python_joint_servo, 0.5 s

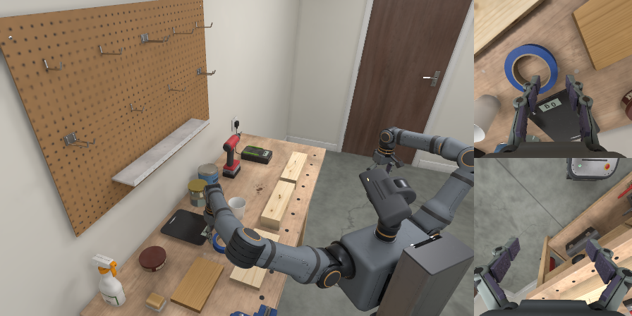R joints 5 147 109 146 -79 11, 401 -337 1060, 0 0 -100, 0 100 0, 106. L joints -7 122 98 121 -79 22, 441 454 955, 0 -1 -100, -26 97 -1, 44. Torso joints 556. Camera -399 707 1874, 79 -32 -52, -38 -92 0
right.servo_j([0.079, 2.558, 1.902, 2.549, -1.371, 0.184])
right.gripper.move(0.106)
left.servo_j([-0.117, 2.127, 1.712, 2.118, -1.376, 0.383])
left.gripper.move(0.044)
torso.move(0.556)

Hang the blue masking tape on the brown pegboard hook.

right.servo_j([0.079, 2.558, 1.903, 2.547, -1.370, 0.185])
left.servo_j([-0.175, 2.039, 1.756, 2.011, -1.309, 0.430])
